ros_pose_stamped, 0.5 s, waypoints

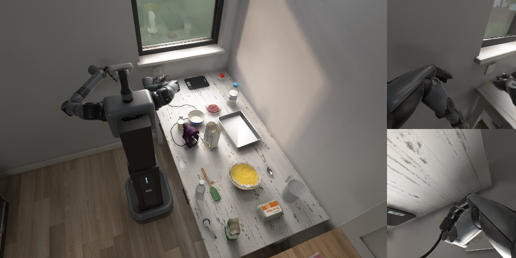R 697 -359 112, 39 -92 1, 45 18 -87, 33, tips 16 18 124, 25 68 124, 6 66 124, -14 43 56. L 662 40 257, -9 -59 -80, -99 15 -1, 96, tips 17 13 122, 29 -105 124, 6 -107 125, -18 -107 121. Base. Camera -1008 20 1552, 57 -25 -78, -33 -94 6
right_pose: {position: {x: 0.6973, y: -0.3589, z: 0.1116}, orientation: {x: 0.036, y: 0.701, z: -0.639, w: 0.314}}
right_gripper: {position: 0.0326}
right_thumb: {thumb_x: 0.0165, thumb_y: 0.0182, thumb_z: 0.1240}
right_index: {index_x: 0.0255, index_y: 0.0681, index_z: 0.1242}
right_middle: {middle_x: 0.0056, middle_y: 0.0663, middle_z: 0.1243}
right_ring: {ring_x: -0.0136, ring_y: 0.0427, ring_z: 0.0560}
left_pose: {position: {x: 0.6623, y: 0.0405, z: 0.2569}, orientation: {x: 0.617, y: -0.721, z: 0.208, w: 0.237}}
left_gripper: {position: 0.0960}
left_thumb: {thumb_x: 0.0172, thumb_y: 0.0135, thumb_z: 0.1217}
left_index: {index_x: 0.0289, index_y: -0.1048, index_z: 0.1239}
left_middle: {middle_x: 0.0056, middle_y: -0.1071, middle_z: 0.1245}
left_ring: {ring_x: -0.0180, ring_y: -0.1067, ring_z: 0.1211}
base: {forward: 0.0000, left: 0.0000, turn_left: 0.000}

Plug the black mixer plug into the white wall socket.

right_pose: {position: {x: 0.7024, y: -0.3392, z: 0.1211}, orientation: {x: -0.175, y: 0.647, z: -0.677, w: 0.304}}
right_gripper: {position: 0.0178}
right_thumb: {thumb_x: 0.0211, thumb_y: 0.0591, thumb_z: 0.1090}
right_index: {index_x: 0.0245, index_y: 0.0502, index_z: 0.1183}
right_middle: {middle_x: 0.0056, middle_y: 0.0494, middle_z: 0.1173}
right_ring: {ring_x: -0.0134, ring_y: 0.0423, ring_z: 0.0562}
left_pose: {position: {x: 0.6620, y: 0.0404, z: 0.2572}, orientation: {x: 0.617, y: -0.721, z: 0.208, w: 0.237}}
left_thumb: {thumb_x: 0.0171, thumb_y: 0.0135, thumb_z: 0.1226}
left_index: {index_x: 0.0290, index_y: -0.1063, index_z: 0.1237}
left_middle: {middle_x: 0.0056, middle_y: -0.1066, middle_z: 0.1245}
left_ring: {ring_x: -0.0178, ring_y: -0.1069, ring_z: 0.1210}
